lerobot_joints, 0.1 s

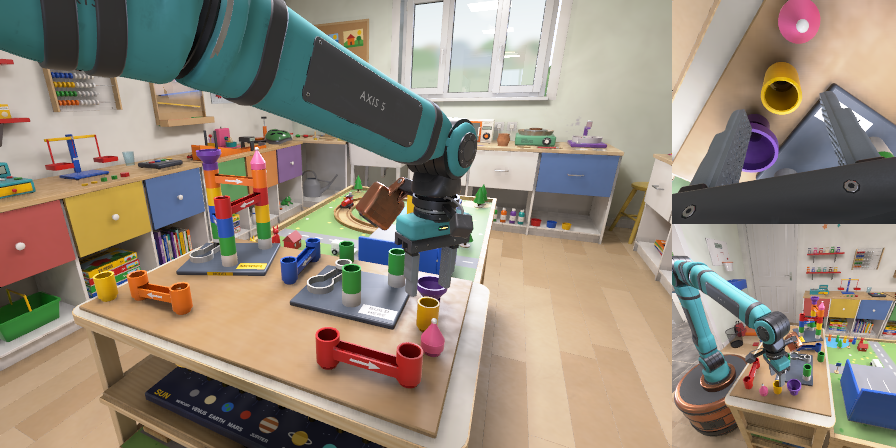R joints -1 5 105 0 70 -71, 687 8 857, 0 1 -100, -95 33 1, 56. Camera 221 -291 1151, 63 71 -33, 75 -67 -2
{"j1.pos": -0.5, "j2.pos": 4.6, "j3.pos": 105.4, "j4.pos": 0.5, "j5.pos": 69.9, "j6.pos": -70.7, "grip.pos": 51}

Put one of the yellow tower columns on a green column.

{"j1.pos": -0.2, "j2.pos": 4.8, "j3.pos": 105.6, "j4.pos": 0.5, "j5.pos": 69.7, "j6.pos": -70.0, "grip.pos": 51}
